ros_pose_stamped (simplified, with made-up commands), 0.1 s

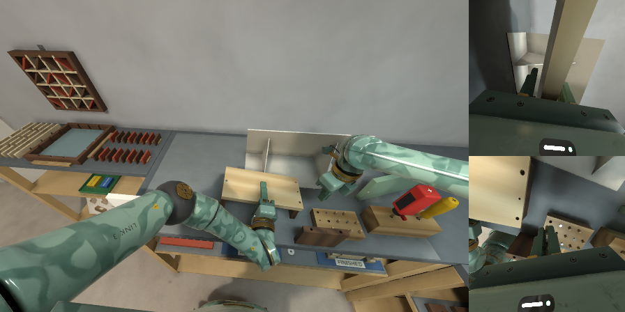R 444 -264 137, 0 5 -100, 49 -87 -4, 6. L 477 -64 108, 100 0 0, 0 -16 99, 36. Base. Head 5 46. Camera 130 6 626, 70 6 -72, 8 -100 0
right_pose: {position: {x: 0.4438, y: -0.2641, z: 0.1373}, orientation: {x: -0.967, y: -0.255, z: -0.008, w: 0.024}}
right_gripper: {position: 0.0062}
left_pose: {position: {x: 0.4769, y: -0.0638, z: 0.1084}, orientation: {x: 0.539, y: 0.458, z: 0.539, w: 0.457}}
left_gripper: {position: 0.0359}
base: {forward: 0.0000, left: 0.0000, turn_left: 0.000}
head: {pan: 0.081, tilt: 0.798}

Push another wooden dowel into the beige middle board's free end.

right_pose: {position: {x: 0.4627, y: -0.2461, z: 0.1388}, orientation: {x: -0.926, y: -0.375, z: -0.020, w: 0.035}}
right_gripper: {position: 0.0003}
left_pose: {position: {x: 0.4771, y: -0.0637, z: 0.1086}, orientation: {x: 0.539, y: 0.458, z: 0.539, w: 0.458}}
